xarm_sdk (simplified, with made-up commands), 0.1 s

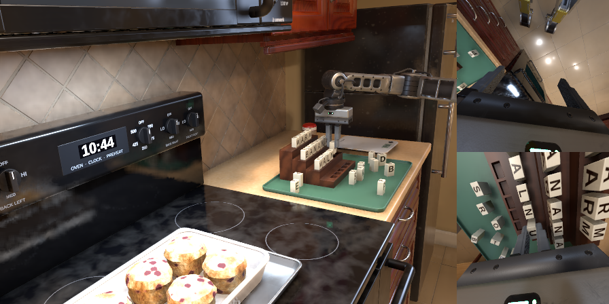R 376 -519 97, 0 0 -100, 66 -75 0, 15. L 280 -12 276, 0 0 -100, 0 100 0, 110. Camera 1006 612 470, -22 -93 -29, -97 25 -6
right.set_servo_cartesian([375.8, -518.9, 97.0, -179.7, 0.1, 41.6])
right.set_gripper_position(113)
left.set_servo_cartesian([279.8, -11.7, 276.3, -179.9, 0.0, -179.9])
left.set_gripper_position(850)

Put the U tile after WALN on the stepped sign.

right.set_servo_cartesian([375.7, -518.9, 92.0, -180.0, 0.1, 41.6])
right.set_gripper_position(0)
left.set_servo_cartesian([279.7, -11.4, 276.2, -179.9, 0.0, -179.8])
